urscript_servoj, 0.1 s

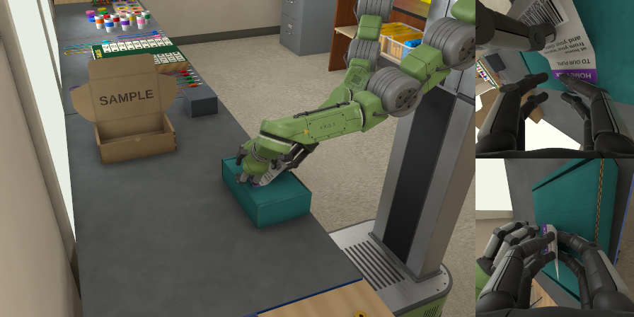R joints -44 -18 42 67 -20 -80 -99, 517 9 868, 72 -17 -68, -68 3 -73, 0, tips 18 -6 146, 18 8 146, -18 7 147, -18 -6 145. L joints -4 29 13 43 71 -99 -80, 601 -4 860, 1 -64 -76, 34 72 -60, 16, tips 18 14 145, 18 -18 147, -18 -18 146, -18 19 146. Torso joints 781. Base. Camera 1009 888 1534, -33 -77 -55, -92 40 0
servoj([-0.7713, -0.3104, 0.7313, 1.1701, -0.3407, -1.3904, -1.7261]) # right
rq_move(255) # right
set_thumb([0.018, -0.006, 0.146]) # right
set_index([0.018, 0.008, 0.146]) # right
set_middle([-0.018, 0.007, 0.147]) # right
set_ring([-0.018, -0.006, 0.145]) # right
servoj([-0.0771, 0.5008, 0.2277, 0.7460, 1.2354, -1.7326, -1.3898]) # left
rq_move(223) # left
set_thumb([0.018, 0.014, 0.145]) # left
set_index([0.018, -0.018, 0.147]) # left
set_middle([-0.018, -0.018, 0.146]) # left
set_ring([-0.018, 0.019, 0.146]) # left
set_torso([0.781])
set_base([0.000, 0.000, 0.0000])

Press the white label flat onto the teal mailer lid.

servoj([-0.7710, -0.3107, 0.7320, 1.1709, -0.3396, -1.3907, -1.7270]) # right
set_thumb([0.018, -0.003, 0.145]) # right
set_index([0.018, 0.004, 0.144]) # right
set_middle([-0.018, 0.003, 0.145]) # right
set_ring([-0.018, -0.002, 0.143]) # right
servoj([-0.0770, 0.5009, 0.2248, 0.7444, 1.2335, -1.7279, -1.3934]) # left
rq_move(213) # left
set_thumb([0.018, 0.019, 0.147]) # left
set_index([0.018, -0.019, 0.147]) # left
